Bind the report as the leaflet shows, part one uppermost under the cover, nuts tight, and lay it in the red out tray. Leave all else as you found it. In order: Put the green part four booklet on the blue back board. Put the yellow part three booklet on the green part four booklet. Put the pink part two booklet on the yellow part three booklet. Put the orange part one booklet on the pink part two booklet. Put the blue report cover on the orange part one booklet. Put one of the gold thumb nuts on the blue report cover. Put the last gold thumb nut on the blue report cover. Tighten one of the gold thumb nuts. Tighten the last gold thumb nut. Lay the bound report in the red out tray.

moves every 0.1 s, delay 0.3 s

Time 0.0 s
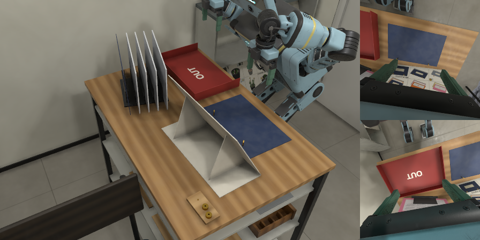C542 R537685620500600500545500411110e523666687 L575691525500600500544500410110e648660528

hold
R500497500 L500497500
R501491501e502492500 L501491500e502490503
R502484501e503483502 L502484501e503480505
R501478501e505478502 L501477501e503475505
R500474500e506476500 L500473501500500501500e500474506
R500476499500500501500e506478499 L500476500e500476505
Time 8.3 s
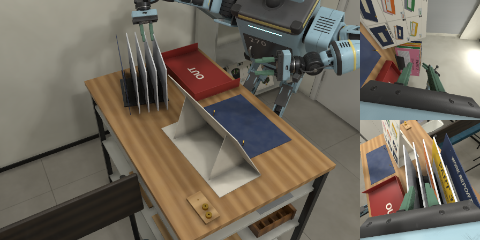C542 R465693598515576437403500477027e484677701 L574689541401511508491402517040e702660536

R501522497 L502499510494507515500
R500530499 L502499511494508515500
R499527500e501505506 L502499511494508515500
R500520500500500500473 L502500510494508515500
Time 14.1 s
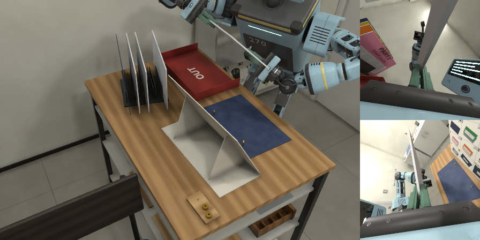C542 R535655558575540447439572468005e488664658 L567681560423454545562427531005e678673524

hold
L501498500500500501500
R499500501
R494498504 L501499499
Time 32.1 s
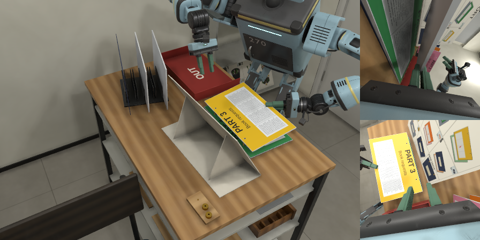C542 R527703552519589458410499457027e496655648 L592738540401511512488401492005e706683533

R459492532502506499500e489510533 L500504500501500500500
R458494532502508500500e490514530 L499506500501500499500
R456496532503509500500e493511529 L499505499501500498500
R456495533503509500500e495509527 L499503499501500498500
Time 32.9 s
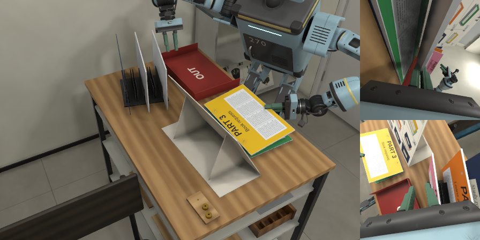C542 R488695582512589455404499472027e485664682 L592741540402515512483402489005e704682532

R491504508
R497501502
L500499500500500501500
hold
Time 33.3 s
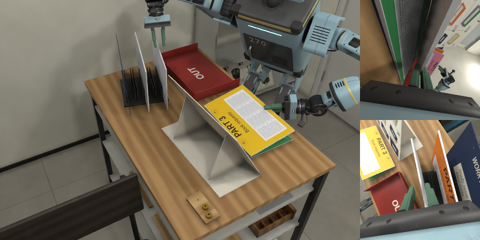C542 R478696590510590457402500478027e484667687 L592742540402516512483402489005e704682532

hold
R500507500 L500499500499500501540
R500516501500499500500 L500499500500500501540
R500526501 L500499500500500501540
R499532500 L501500500500500500540
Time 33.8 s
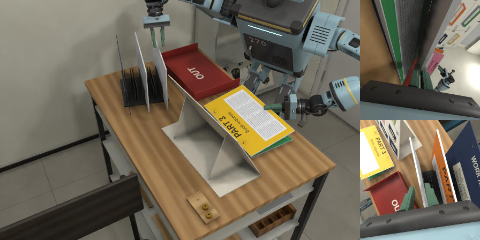C542 R478696590510590457402500478027e484667687 L592742540402516512482402489005e704682532

R500528500 L501500500500500500532
R500519500
R500509501
L500500500
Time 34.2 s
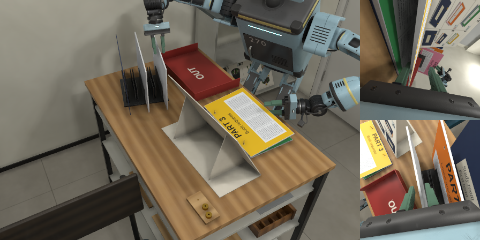C542 R478708590510590457403500477027e483672689 L592741540402516512483402489059e704682532

R500500500
R500500500500500500473
hold
hold
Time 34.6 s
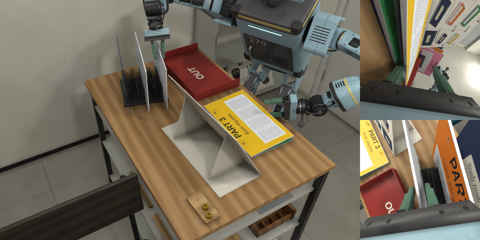C542 R478712590510590457403500477027e483673690 L592741540402516512483402489070e704682532

hold
hold
hold
hold
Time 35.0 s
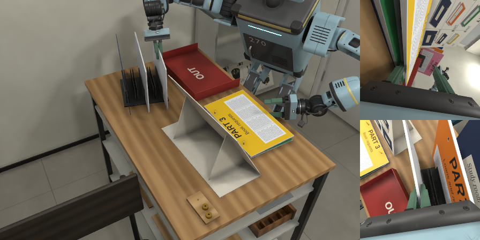C542 R478712590510590457403500478005e483673690 L592741540402516512483402489070e704682532

L501500500
L503500500
L507500499
R500498500 L512499499
R501489500 L522495497
R501478500e502490498 L530490495
R501470500e503486497 L525484496499500501500
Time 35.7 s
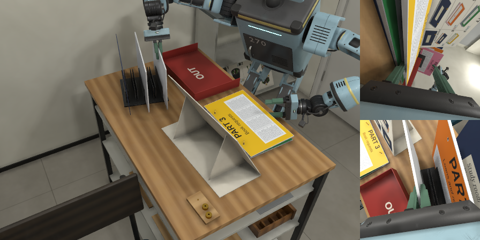C542 R478712590510590457403500478005e483673690 L594741539402516512483402489070e707682533

R501467500 L513480499e522498518
R501465500 L507478500499500502470
R509462500499499496500 L499479501496502506500
R519458499498498492500 L490482503493504510500
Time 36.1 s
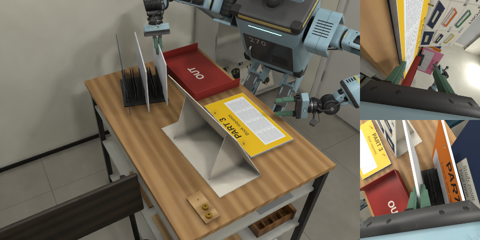C542 R478704590510590457403500478005e484670689 L603737538402515512484402489070e717681540

R528459495499498488500e501495486 L485486504491504513500
R535464491499498485500e501495483 L482487505490505514500
R541471484500498483500e503492480 L481485506490505515500
R544476478501500483500e504490476 L482482509491505515500
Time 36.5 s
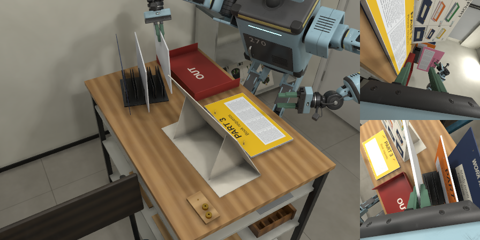C542 R482687590516588456403506476005e485664686 L603728539401507515492400496039e720682543

R546479474502501484500e505491473 L485479513492505515500
R546480473502501484500e506491473 L487473517492506516500
R546485473502500483500 L488470519493507516500
R545491472503499483500 L489470520493507516500
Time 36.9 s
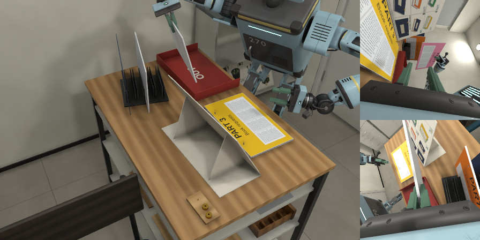C542 R502673582540581457409532475005e487660674 L594720542404486523517402511040e708682534

R545496471504498483500 L489470521494506516500
R545499470504497484500 L490470520494506515500
R545500471504497484500 L492475517494505513500
R544500472504498484500e510507468 L495483512496504509500
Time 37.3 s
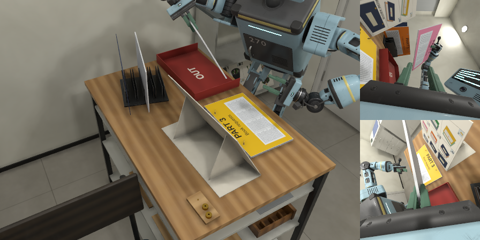C542 R522668569560570461420556477005e489660660 L589707550412466534542411519040e699682529

R536500477503498487500e510505473 L497491506498502505500
R526500483502498490500e508504480
R514499491501499494500e504504489
hold
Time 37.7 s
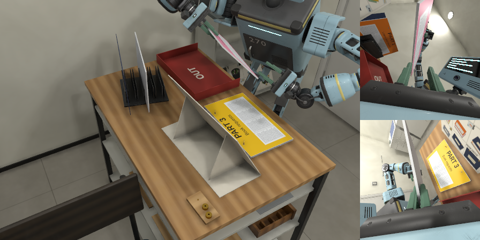C542 R542668557576556467436574478005e494663646 L586698557422455543557421521040e694681527

hold
hold
hold
hold
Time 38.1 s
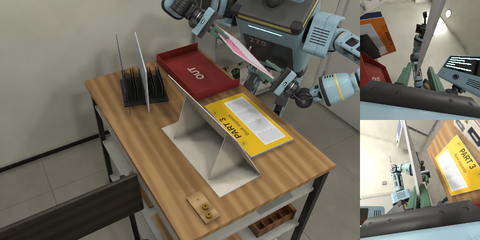C542 R547668553580551469442578479005e495664643 L586698557422454543558421522040e693681527

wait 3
L495498503
L489494506
L482490510
L478487513
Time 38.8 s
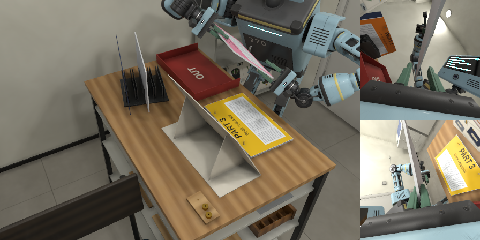C542 R547668553580551469442578478005e495664643 L586698557422454542558421522040e693681527

L481488511
L487492507
L494496504
hold
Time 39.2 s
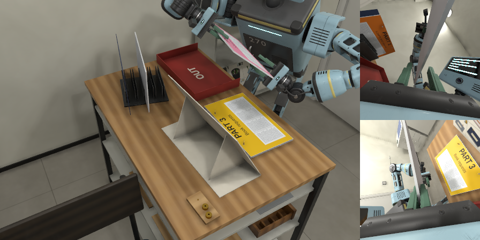C542 R547668553580551469442578478005e495664643 L578693561422454543558421522040e687679525

L500500500
L500500500500500500460
hold
L500500500
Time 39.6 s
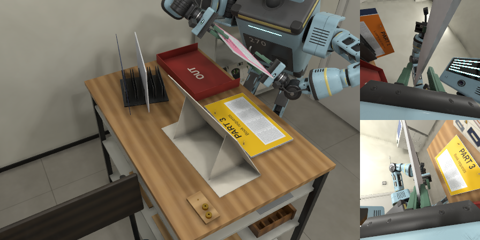C542 R547668553580551469442578478005e495664643 L575691563422454543558421522040e684679525

hold
R501498500501500498500
hold
R501499500501501499531
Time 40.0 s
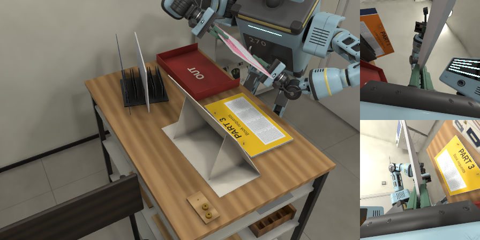C542 R547668553580551469442578477005e495664643 L575691563422454543558422521005e684679525

hold
hold
hold
R498500501
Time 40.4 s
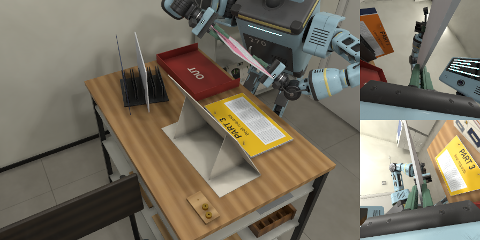C542 R547668553580551469442578478026e495664643 L575692563422455543557421522005e684679525

R493497503 L502499499
R486492505 L504501498
R479488508500499501500 L507504496501500501500
R476489508500499503500 L509507494501500499500
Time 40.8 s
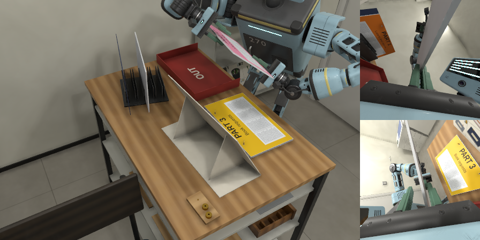C542 R546667554580551469442579479036e495664644 L575692563421455543557421522005e684678525

R484503500500499507500 L514515488503498495500
R496521491500499512500 L519523482506496491500
R505534484500499516500 L522529478508495488500
R509538482500499518500 L523531477508496487500
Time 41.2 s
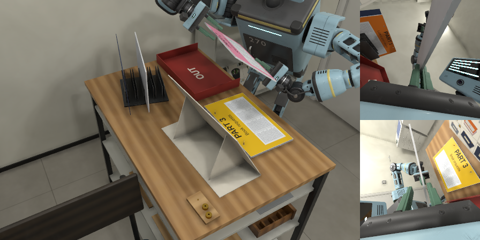C542 R537664556578555470438575478036e495662645 L579696560419458541553418521005e689679526

R509539482500499519500 L524532477508496486500
R508538482499498519500e513492485 L523531477508495486500
R509538482499498519500 L521531481508494486500
R510538484498498518540 L518530486507494487500
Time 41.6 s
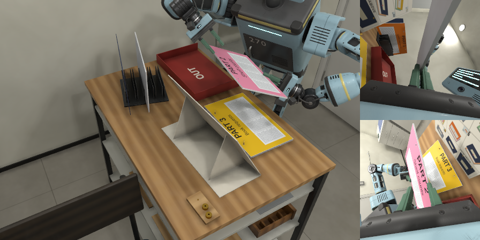C542 R540680548562573471421557477036e499661639 L589710550409472531533406513005e703681531

R511538486498498518540 L513529493507494487500
R512537488497498518540 L509528499507494486500
R513535488497497518540 L507527502506494486500
R512533489497497517540 L507526502505494487500
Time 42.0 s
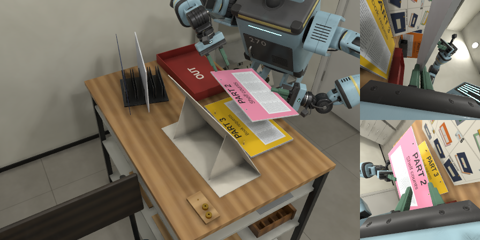C542 R544697541540587471410533472055e504659632 L597724543403491520510401503005e713683537

R510527491497498513500 L506521502504495490500
R506518494498499509500 L504513502503497494500
R503508498 L502506501
R501503500 L501502501500500500500
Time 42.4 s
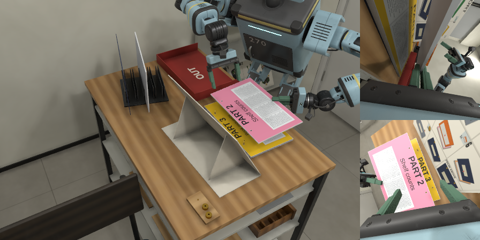C542 R549712536519593468406509467110e510658626 L600735544401511512489401494005e717685540

hold
hold
L500498500
hold
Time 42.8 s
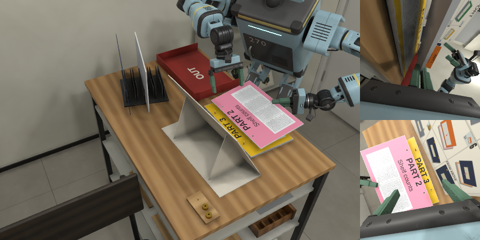C542 R550714536516593468406505467110e511658625 L600737545402514511485401493005e718686540

R495498503500500502460 L498499499
R485495507501502504460 L495500497
R472492513501504506460e494486515 L490500494500500502500
R459489520501506509460 L484500492500501504500
R453486524502508511460 L484501493
R451486525503508511470 L488501494499501502500
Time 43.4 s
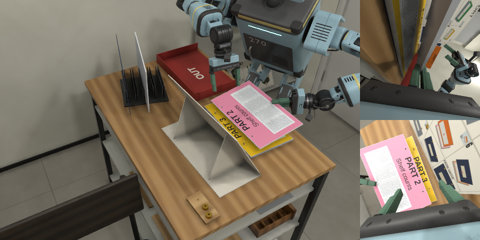C542 R547713537513594468405502468086e511657626 L599737544402514511485401492005e716685539

R450486525502507510500 L493500496499500502500
R451487525501505507500e482500526 L497499498
R453489525500503503500e478507528 L499500500
R453491525499501499500e478509531 L500501500
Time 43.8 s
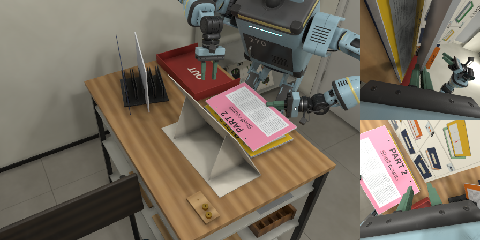C542 R525707548493595470403487479027e505649640 L593738540401511512488401493005e707684533

R454491525499499496500e480509533 L500504500501500500500
R455491525499498495500 L500506499501500499500
R455491524498498495500 L499506499501500499500
R455492524498498495500 L499504500501500499500
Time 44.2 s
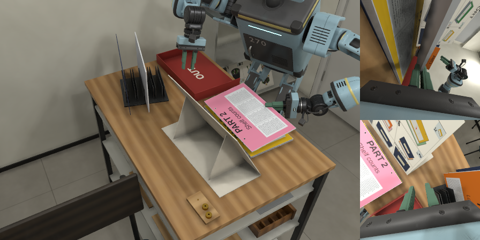C542 R506703558489595470403483483027e497651650 L592739540401510512489401493005e706684533

R455492525498499495500 L500502500
R456492525498499495500
R455493525498498496500e494507516
R456496524498498496500e496505512
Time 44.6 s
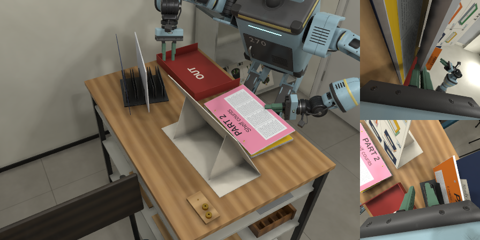C542 R483698570498594467402491480027e489658666 L592742540402513512485402490005e705684532

R461499521499499496500e496508506
R471501516499499497500e497508504
R482502510499499498500
R493501504 L500499500
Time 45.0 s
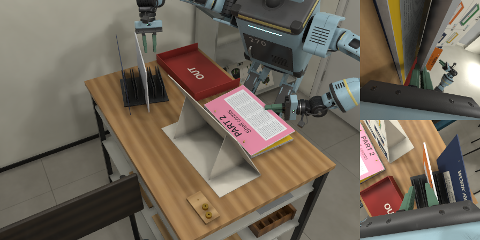C542 R464696581506593464402498478027e487662672 L592742540402514512485402490005e705684532

hold
hold
hold
R500507500 L500499500499500501540
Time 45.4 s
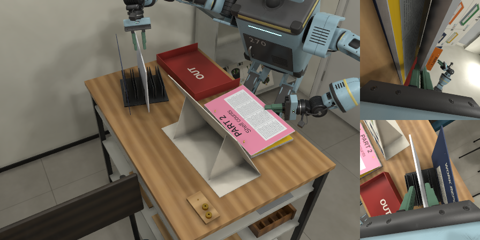C542 R457696584509593463403500477027e486663672 L592742540402514512485402490005e705684532

R500516500500501500500 L500499500500500501540
R500526501 L500499500500500500540
R500532501 L500500500500500500535
R500527500
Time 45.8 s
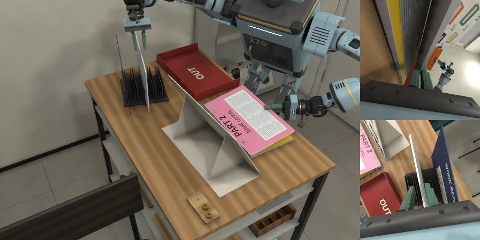C542 R458698584508593464403500477027e486664673 L592741540402513512486401491019e705684532

R500519500
R500509500
hold
hold
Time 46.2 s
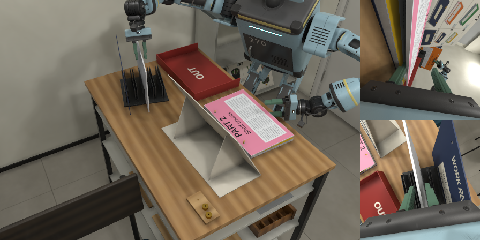C542 R458709584508593464402500478027e484668675 L592742540402513512486402490061e705684532

R500500500500500500473
hold
hold
hold
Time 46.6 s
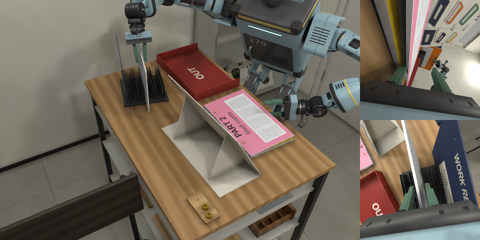C542 R458712584508593463402500478022e484669675 L592742540402513512486401490061e705684532

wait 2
L501500500
L502500500
L505500500
L509499499
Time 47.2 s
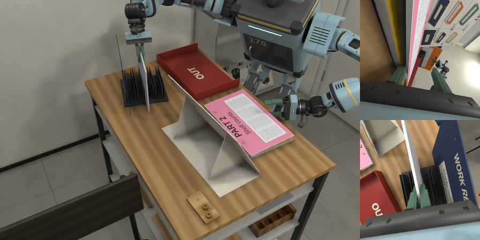C542 R457712584508593463402500478005e484669675 L592742540402513512486401490061e705684532

R501495500 L517497497
R501486500 L528493496e527494519
R501476500 L528487496499500500500e532496524
R501470500 L517482498e526500521
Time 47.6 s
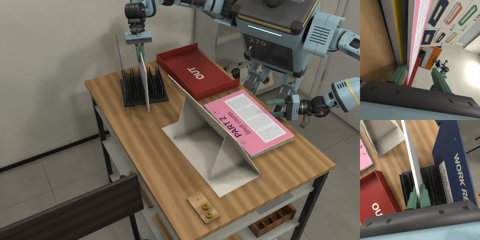C542 R457712584508593463402500478005e484669675 L595741540402513512486401490061e707684533

R500471501 L508479499499501501500
R502469500 L502478499498501502479
R509472500500499497500 L493482501495503504500
R516472499500498495500 L484484503492505506500
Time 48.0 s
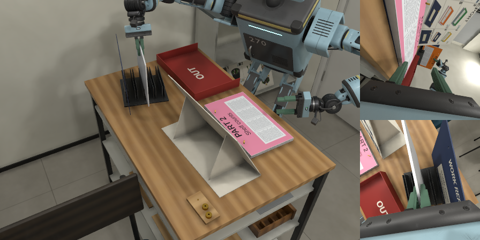C542 R458702584508593463402500478005e485666674 L604735539402513512486401491061e719683542

R524473498501498491500 L477486504491506508500
R536475498501497488500 L472485504489507509500
R545477497501497486500e504492497 L468484505487508510500
R549480494500497485500e504493498 L467483506487508511500
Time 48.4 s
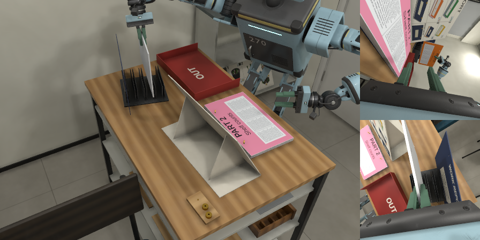C542 R464688584516592464403508476005e487660670 L598726539402505518495400503040e716681540

R549483491500497485500 L470482508488508512500
R548486486499498485500 L477479512490507513500
R548490483499499485500 L484475517492506514500
R548490482499500485500 L493471521494506515500
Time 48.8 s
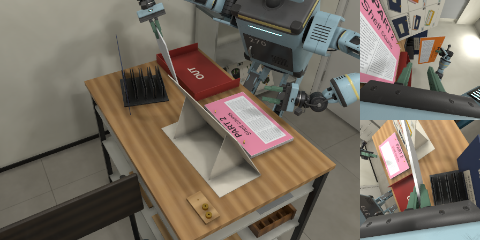C542 R485679581537586466408529472005e488658669 L585719542405494530513403521040e701679530

R548490481499500485500e501502488 L498468525496506517500
R547490479501499484500e504500483 L499468526496505517500
R547490477502498484500e505502477 L499471523496504515500
R545491477503497484500e506504474 L500478517498504512500
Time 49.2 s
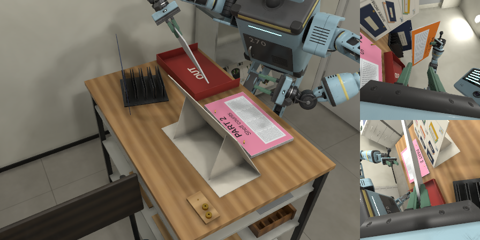C542 R506675574556575465417548471005e489659665 L580707551411476540537411528040e695680528

R546490477503497484500e508502474 L500486511499503508500
R546490476503498484500 L500494505
R540491480502498486500
R529493486502498489500
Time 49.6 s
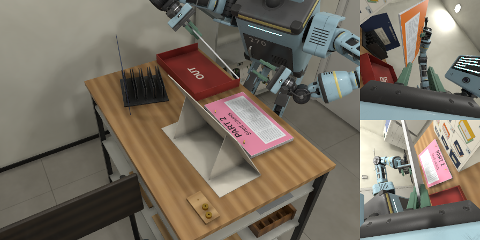C542 R526671563574560470433568470005e491660654 L580697559419462545554421529040e692681527

R517495491501499493500
R507498496
hold
hold
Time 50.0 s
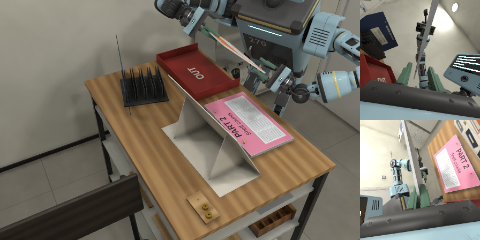C542 R540668556583548473445578471005e494662646 L580696559420462545554421529040e692681527

hold
L495498503
R500499500501500499500 L489495507
L481491511
R499499500500500499500 L477489513
